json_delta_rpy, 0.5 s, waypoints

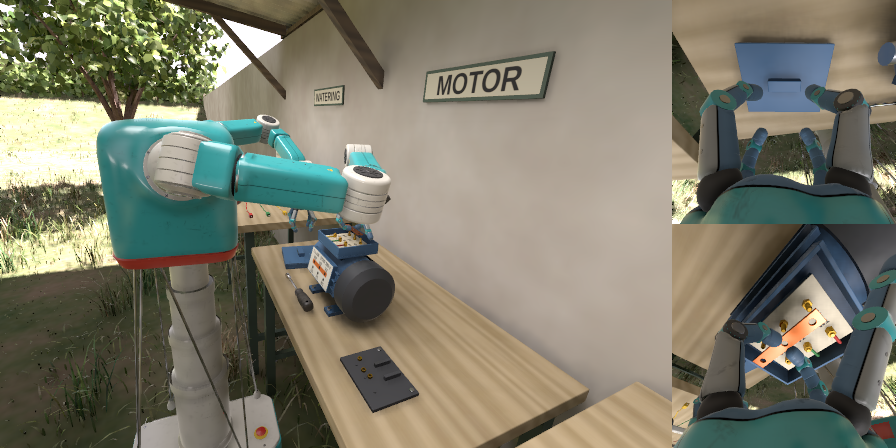R 457 -85 980, 0 0 -100, -100 -7 0, 11, tips 0 -12 111, 99 0 106, 0 12 111, -99 0 106. L 383 214 895, 1 0 -100, 63 -78 1, 64, tips 0 38 123, 38 0 123, 0 -39 123, -38 0 123. Base. Camera 81 -885 1291, 35 88 -32, 93 -36 5

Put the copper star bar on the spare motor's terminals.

{"right": {"position": {"x": 5.5, "y": -3.2, "z": -5.7}, "rotation": {"roll": 0.2, "pitch": 0.0, "yaw": -0.9}, "grip": 0.00, "thumb": {"thumb_x": 0.0, "thumb_y": 5.0, "thumb_z": -3.4}, "index": {"index_x": 1.5, "index_y": 0.0, "index_z": -1.6}, "middle": {"middle_x": 0.0, "middle_y": -7.3, "middle_z": -4.5}, "ring": {"ring_x": -1.5, "ring_y": 0.0, "ring_z": -1.6}}, "left": {"position": {"x": -0.1, "y": 0.0, "z": 0.0}, "thumb": {"thumb_x": 0.0, "thumb_y": 0.1, "thumb_z": 0.2}, "index": {"index_x": 0.4, "index_y": 0.0, "index_z": 0.4}, "middle": {"middle_x": 0.0, "middle_y": -0.7, "middle_z": 0.4}, "ring": {"ring_x": -0.4, "ring_y": 0.0, "ring_z": 0.4}}, "base": {"forward": 0.5, "left": 0.0, "turn_left": 0.0}}
